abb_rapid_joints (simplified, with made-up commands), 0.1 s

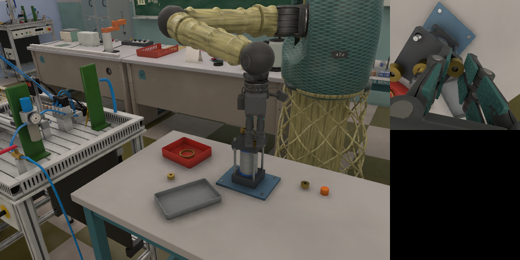R joints 100 54 76 101 -85 -84 135, 754 -308 179, -1 0 -100, 100 1 -1, 21. Torso joints 663. Base. Camera 1600 -281 607, -88 -21 -43, -21 98 -5
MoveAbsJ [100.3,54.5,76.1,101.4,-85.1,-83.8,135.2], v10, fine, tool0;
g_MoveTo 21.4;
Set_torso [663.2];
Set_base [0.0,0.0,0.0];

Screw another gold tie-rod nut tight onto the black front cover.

MoveAbsJ [100.3,54.3,76.0,101.3,-85.0,-83.7,138.1], v10, fine, tool0;
g_MoveTo 36.5;
Set_base [0.1,0.0,0.0];
